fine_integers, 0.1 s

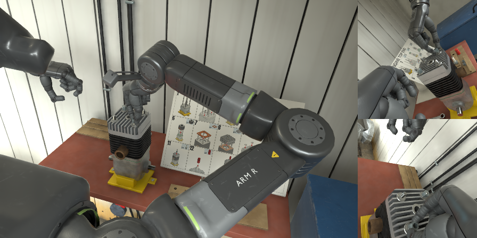R 453 -46 253, 3 2 -100, 65 76 3, 1, tips 15 35 124, 16 59 125, 7 45 63, -10 43 56, -22 42 51. L 468 163 262, 11 -36 -93, -29 88 -38, 17, tips 17 -24 106, 17 -69 108, 6 -43 74, -10 -41 66, -22 -39 60. Base. Camera -108 -326 633, 82 23 -52, 30 -95 5
45309,-4615,25337,10777,29321,413,131,1517,3542,12406,1572,5872,12522,657,4474,6280,-1049,4251,5603,-2188,4151,5115,46821,16334,26187,-4795,29909,-5873,1701,1714,-2432,10584,1713,-6920,10787,613,-4346,7418,-985,-4056,6614,-2158,-3911,5988,0,0,0

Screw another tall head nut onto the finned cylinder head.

45291,-4645,25245,12293,28709,379,17,1517,3742,12406,1572,5672,12522,649,4487,6336,-1070,4276,5567,-2119,4073,5132,46845,16320,26176,-4796,29913,-5851,1756,1711,-2413,10591,1712,-6913,10791,613,-4348,7448,-989,-4059,6621,-2145,-3911,5994,1,-1,-2
